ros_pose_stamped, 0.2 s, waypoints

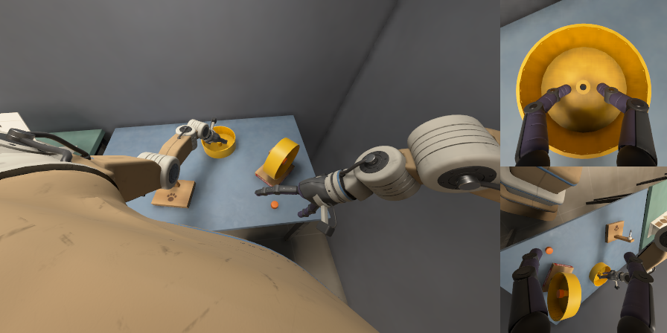R 254 30 299, -16 52 -84, -20 81 55, 126, tips 0 -74 146, 0 74 147. L 530 460 43, 51 9 -86, 17 -99 0, 40, tips 0 29 145, 0 -27 146. Base. Camera 78 34 721, 48 25 -84, 46 -89 0
right_pose: {position: {x: 0.2540, y: 0.0301, z: 0.2986}, orientation: {x: 0.119, y: -0.951, z: -0.282, w: 0.051}}
right_gripper: {position: 0.1261}
right_thumb: {thumb_x: 0.0000, thumb_y: -0.0744, thumb_z: 0.1461}
right_index: {index_x: 0.0000, index_y: 0.0737, index_z: 0.1467}
left_pose: {position: {x: 0.5305, y: 0.4598, z: 0.0429}, orientation: {x: -0.960, y: -0.083, z: -0.268, w: 0.022}}
left_gripper: {position: 0.0398}
left_thumb: {thumb_x: 0.0000, thumb_y: 0.0289, thumb_z: 0.1453}
left_index: {index_x: 0.0000, index_y: -0.0275, index_z: 0.1459}
base: {forward: 0.0000, left: 0.0000, turn_left: 0.000}

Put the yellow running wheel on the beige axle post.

right_pose: {position: {x: 0.2539, y: 0.0301, z: 0.2986}, orientation: {x: 0.119, y: -0.951, z: -0.282, w: 0.051}}
right_index: {index_x: 0.0000, index_y: 0.0736, index_z: 0.1468}
left_pose: {position: {x: 0.5327, y: 0.4600, z: 0.0280}, orientation: {x: -0.959, y: -0.083, z: -0.269, w: 0.022}}
left_gripper: {position: 0.0464}
left_thumb: {thumb_x: 0.0000, thumb_y: 0.0319, thumb_z: 0.1464}
left_index: {index_x: 0.0000, index_y: -0.0312, index_z: 0.1467}
base: {forward: 0.0001, left: -0.0001, turn_left: 0.000}
